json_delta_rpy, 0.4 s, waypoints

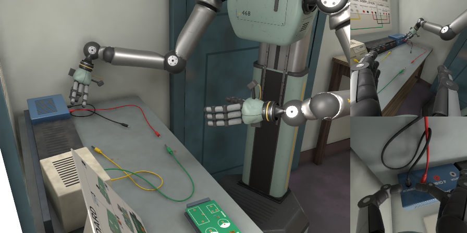R 569 -610 65, 53 -4 -85, 37 91 19, 24, tips 0 -22 129, 23 102 129, 0 20 131, -23 99 133. L 463 65 207, 15 -97 -17, -99 -15 0, 126, tips 0 76 145, 23 -74 147, 0 -74 147, -23 -74 147. Base. Camera 1330 614 691, -68 -58 -45, -65 76 0

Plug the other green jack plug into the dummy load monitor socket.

{"right": {"position": {"x": -35.2, "y": 10.4, "z": 25.8}, "rotation": {"roll": -8.1, "pitch": 3.9, "yaw": -2.6}, "thumb": {"thumb_x": 0.0, "thumb_y": 0.1, "thumb_z": 0.0}, "index": {"index_x": 0.0, "index_y": 0.1, "index_z": -0.1}, "middle": {"middle_x": 0.0, "middle_y": -0.8, "middle_z": -0.1}, "ring": {"ring_x": 0.0, "ring_y": 2.9, "ring_z": -1.9}}, "left": {"position": {"x": -0.2, "y": 0.6, "z": 0.1}, "rotation": {"roll": -0.1, "pitch": 0.1, "yaw": 0.0}}, "base": {"forward": 0.1, "left": 0.2, "turn_left": 0.0}}
